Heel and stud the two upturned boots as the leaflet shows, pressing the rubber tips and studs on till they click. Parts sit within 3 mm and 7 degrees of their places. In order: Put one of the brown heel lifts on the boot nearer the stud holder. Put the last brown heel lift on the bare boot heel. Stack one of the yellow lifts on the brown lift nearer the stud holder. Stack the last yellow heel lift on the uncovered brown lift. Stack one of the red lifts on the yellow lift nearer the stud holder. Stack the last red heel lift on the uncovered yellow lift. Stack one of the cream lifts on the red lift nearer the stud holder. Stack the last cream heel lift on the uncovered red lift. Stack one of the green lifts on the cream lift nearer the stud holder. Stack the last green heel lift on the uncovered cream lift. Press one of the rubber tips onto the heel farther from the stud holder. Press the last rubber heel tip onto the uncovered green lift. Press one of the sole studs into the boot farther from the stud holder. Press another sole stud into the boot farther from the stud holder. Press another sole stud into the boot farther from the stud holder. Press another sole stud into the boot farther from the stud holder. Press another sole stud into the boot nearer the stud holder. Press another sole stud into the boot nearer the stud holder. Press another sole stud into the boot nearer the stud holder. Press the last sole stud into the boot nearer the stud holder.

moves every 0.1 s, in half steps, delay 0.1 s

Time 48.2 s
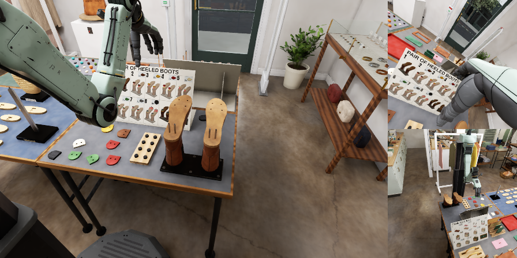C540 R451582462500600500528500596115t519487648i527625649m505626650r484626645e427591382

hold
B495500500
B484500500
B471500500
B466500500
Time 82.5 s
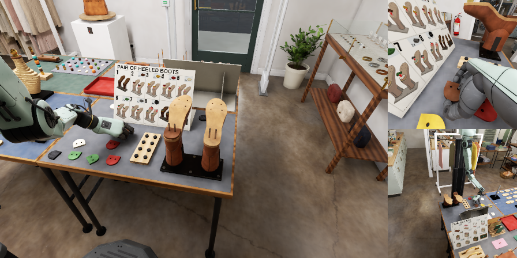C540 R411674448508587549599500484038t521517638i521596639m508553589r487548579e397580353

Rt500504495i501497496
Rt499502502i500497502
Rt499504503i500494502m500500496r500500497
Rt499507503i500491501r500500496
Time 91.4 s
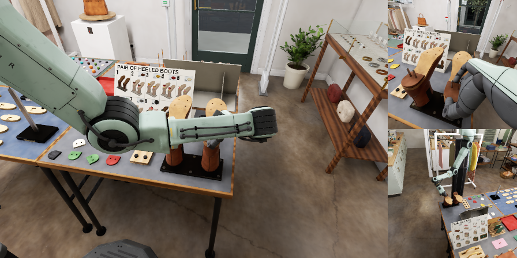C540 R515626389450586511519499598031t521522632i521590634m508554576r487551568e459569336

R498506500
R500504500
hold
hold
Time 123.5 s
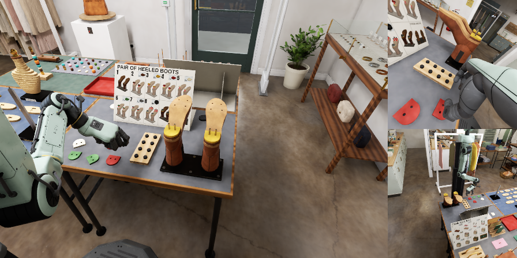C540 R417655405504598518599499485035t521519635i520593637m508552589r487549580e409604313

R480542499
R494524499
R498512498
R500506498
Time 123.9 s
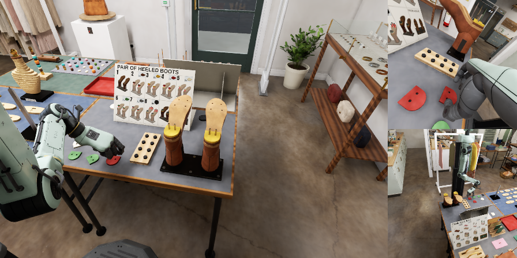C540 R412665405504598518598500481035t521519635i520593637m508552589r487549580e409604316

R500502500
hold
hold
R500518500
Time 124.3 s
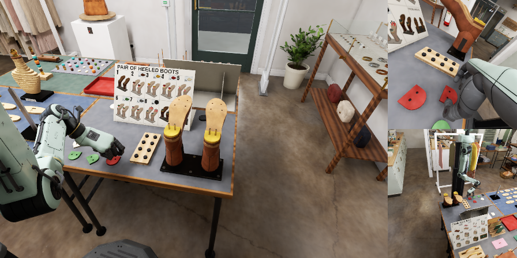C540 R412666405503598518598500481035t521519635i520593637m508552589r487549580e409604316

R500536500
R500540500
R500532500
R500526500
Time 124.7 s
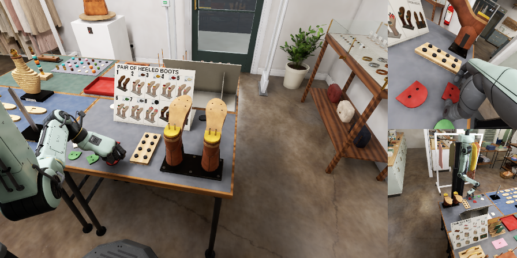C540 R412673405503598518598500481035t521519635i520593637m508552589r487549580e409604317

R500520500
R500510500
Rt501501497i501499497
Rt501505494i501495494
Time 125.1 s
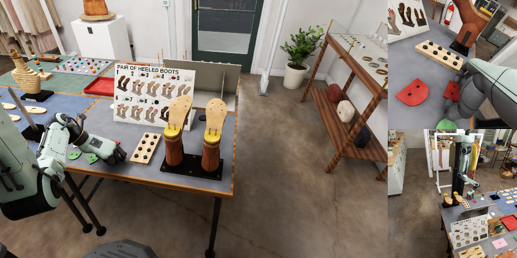C540 R412675405503598518598501481035t521519635i521594636m508552589r487549580e409604317

R500508500500502498500
R500502500t500502499i499500500
Rt499501502i500497501m500500499r500500499
Rt500504502i501493500m500500496r500500496
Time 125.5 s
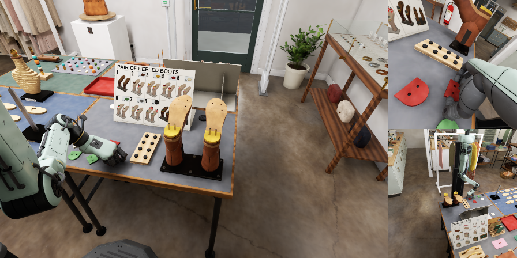C540 R412676405504598518598500480031t521522630i521592633m508552589r487549580e409604318

Rt500507501i501491499
Rm500500496r500500496
Rt501505499i501495498m500500496r500500497
Rt501503499i501497499m500500496r500500497
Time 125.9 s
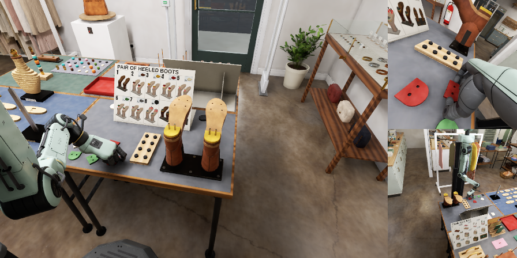C540 R412676405504598518598500480030t521522632i521590633m508552585r487549575e409604317

Rr500501497
Ri500497499
R500500500
R500498500
R500494500m500500501r500500501
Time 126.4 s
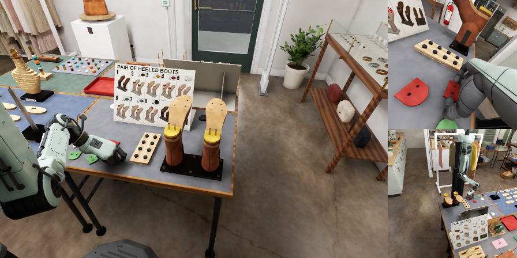C540 R412676405504598518598500480030t522522632i521590633m508552581r487550572e409604317

R500490500
R500486500
R502478500i501497499
R506458499500498500500t500504499i501496499m500501499r500500499
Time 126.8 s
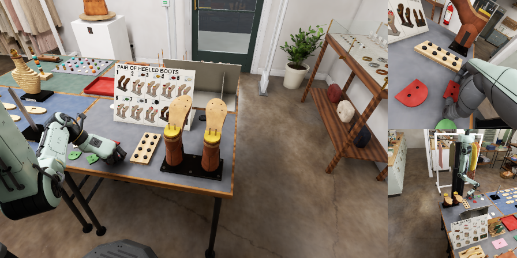C540 R412674405504598518598500480030t522522632i521590632m508552582r487550573e409604317

R516440498498496500500t500505499m500501498
R538428495496492501500t500506498i500495499m500501497r500501498
R559422492492490501500m500500497r500501498
R567420491484488502500t501507498i501494498m500500497r500501498
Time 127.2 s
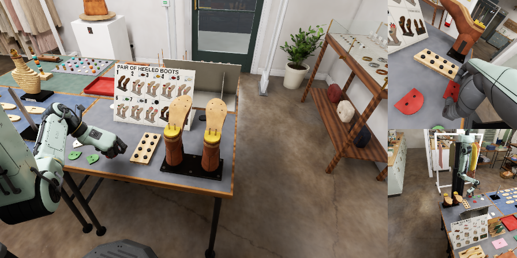C540 R416662404503599517599500484030t521523632i522589632m508553580r487550571e409604313

R567418491480488501500r500501498
R566416493482488500500m500501498r500501498
R565418491484488498500
R565416487492488497500
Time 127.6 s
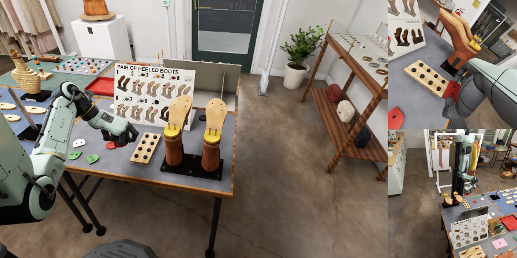C540 R430643402499600504600501493030t522523632i522589632m508554577r487551569e407604313

R565414487500490498500
R561412488510496499500
R557412488518502498500
R565420489522510495500
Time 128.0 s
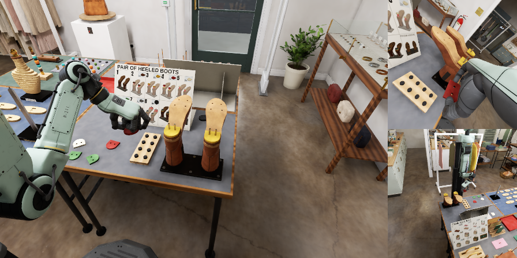C540 R444625399499600504600501500030t522523632i522589632m508554576r487552568e404604316

R578434492522516495500
R592454496518516498500
R601476499512516496500
R599498501506516497500
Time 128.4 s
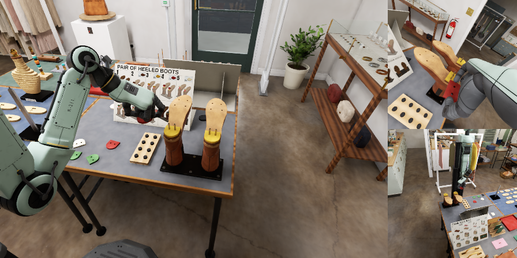C540 R461610398501598519600501491030t522523632i522589632m508554576r487552568e404605321

R587514503504514497500
R559524500501510496500
R532528500
R512518500500502498500
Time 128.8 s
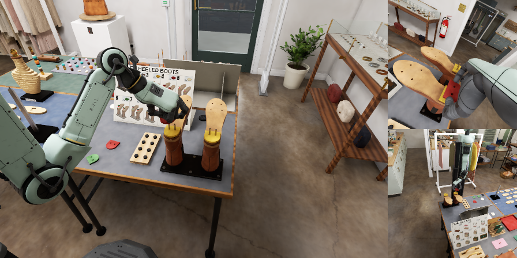C540 R479612398503598522598501482030t522523632i522589632m508554576r487552568e407605327

hold
hold
hold
Rt501508497m500500499r500500499
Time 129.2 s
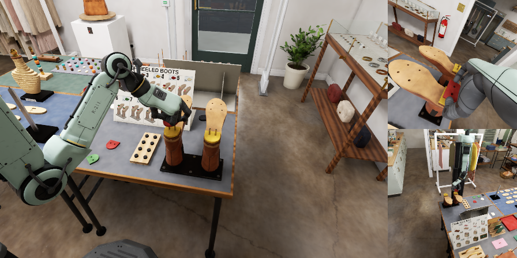C540 R481614398504598522598500481030t522523632i522589632m508554576r487552568e407605327

hold
hold
R500504500500500502500
R502506500499500508500
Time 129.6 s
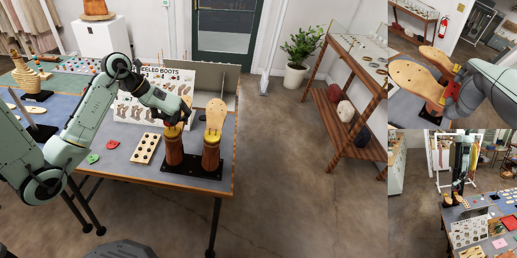C540 R480614398504597522598500481030t522523631i522589632m508554576r487552567e406605327

R502508502500500512500
R502508502500500512500
R502510500499500508500
R504510499
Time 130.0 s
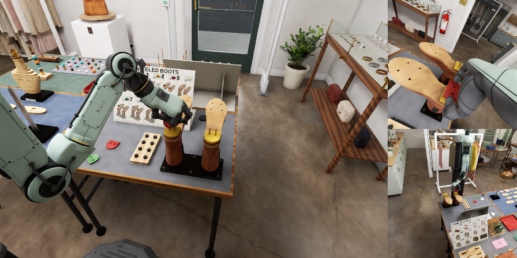C540 R481616398497598522598507481030t522523631i522589632m508554575r487552567e408605329

R502510498500500502500
R500508498
R500508500
R500510500
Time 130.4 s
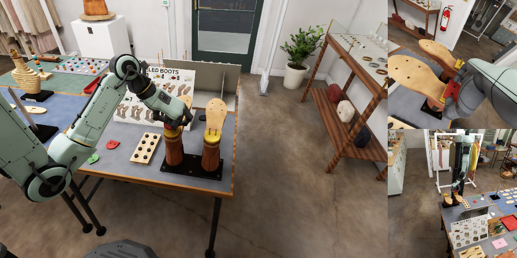C540 R481618398495598522598510481030t522523631i522589632m508554575r487552567e408605329

R500510500
R500510500
R500508500
R500508500
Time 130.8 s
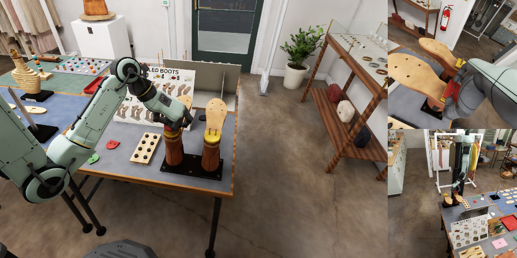C540 R481620398495598521598509481030t522523631i522589632m508554575r487552567e408605328

R500510500
R500510500
R500508500
R500508500
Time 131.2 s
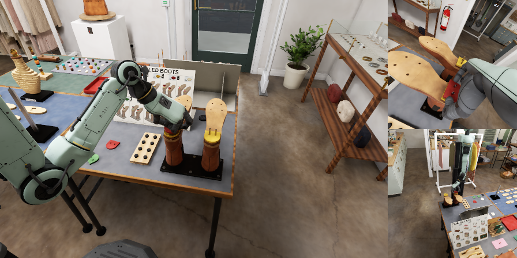C540 R481622398495598521598509481030t522523631i522589632m508554575r487552567e407605327

R500510500
R500510500
R500506500i500494500
hold
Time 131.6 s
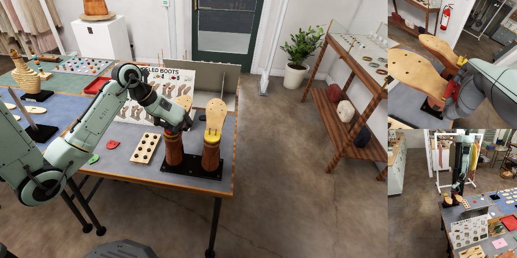C540 R481624398495598521598509481030t522523631i522589632m508554575r487552567e406605326

R500504500
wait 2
R500502500t500505499i500497500
R500500500t500501500i500499500
R500496500t500499501i500500501
R500490500t499499502i500501502
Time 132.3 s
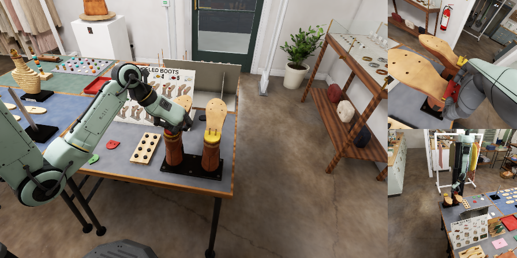C540 R481624398495598521598509481031t522522631i522590632m508554575r487552567e406605326

R500480500t499499502i500501503
R500474500t498499502i499502503m500500501r500500501
R500476500t498499502i499502502m500499506r500498506
R498478498t498498502i499502501m500499507r500497508
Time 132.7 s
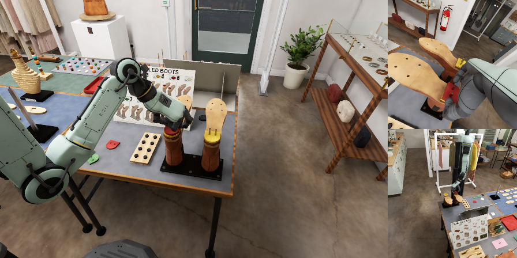C540 R481620398495597522598509481033t520520634i521592636m508554576r487552568e407605328

R486468500500496500500t500499501m500500507r500497508
R466458500500492500500m500500507r500499506
R437462500498486500500t501499500m500499506r500500504
R413478501496480499500m500499505
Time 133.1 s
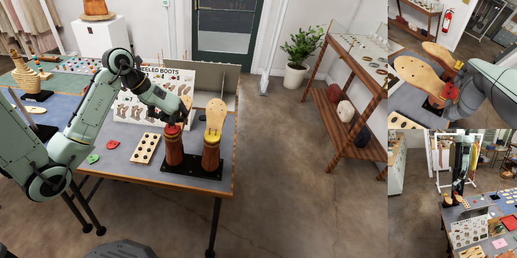C540 R476612398494598521598509485035t520519635i521593636m508553586r487548578e408605329

R402498503494478499500
R402514505490478497500r500500501
R415534511485482496500
R425550516481488494500
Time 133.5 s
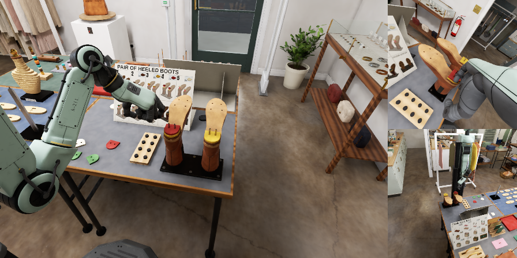C540 R455613398495599514600505500035t520518635i521593636m508552589r487549579e404605321

R434566523481494494500
R443578530485498494500
R448582537490504497500
R449578543496510501500
